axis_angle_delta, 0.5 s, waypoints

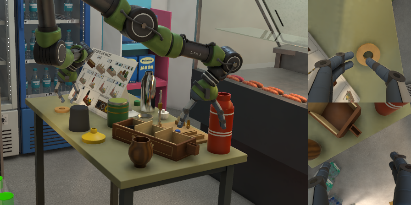R 629 -57 161, 0 0 -100, 100 0 0, 126, tips 0 -75 146, 12 74 147, -12 74 147. L 150 588 58, 0 -2 -100, -100 6 0, 25, tips 0 22 145, 12 -21 146, -12 -21 146. Base. Camera 250 -1534 666, 14 95 -28, 99 -13 5

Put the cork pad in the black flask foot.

right position: 0.0 0.0 0.0; rotation: 0.84 0.54 0.00 0.1
left position: -0.2 0.5 -4.0; rotation: 0.34 0.00 0.94 3.6; gripper: 2.5; thumb: 0.0 0.0 0.0; index: 0.0 -0.1 0.0; middle: 0.0 0.0 0.0
base: 0.0 0.0 0.0
